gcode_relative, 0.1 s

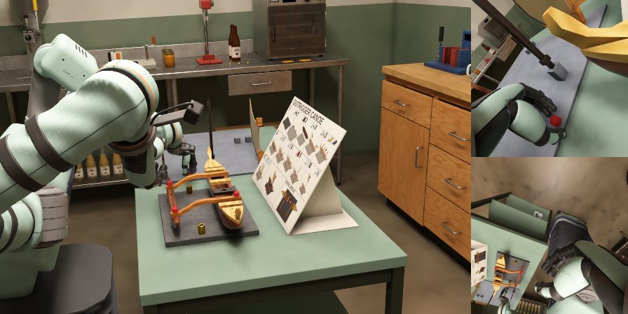R 339 -385 382, 34 93 -15, -28 -5 -96, 20, tips 13 23 105, 20 56 106, 5 56 105. L 454 503 20, 0 0 -100, -50 -87 0, 28, tips 13 -19 105, 20 -60 105, 5 -60 105. Base. Camera 318 -1127 626, 17 93 -32, 98 -19 -5

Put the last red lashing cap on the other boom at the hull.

T2 G91 G1 X0.0 Y0.0 Z0.0 A0.0 B0.0 C0.0 S18.7
T2 M100 (thumb) 0.0 -2.0 0.0
T2 M100 (index) 0.0 2.0 0.0
T2 M100 (middle) 0.0 2.1 -0.1
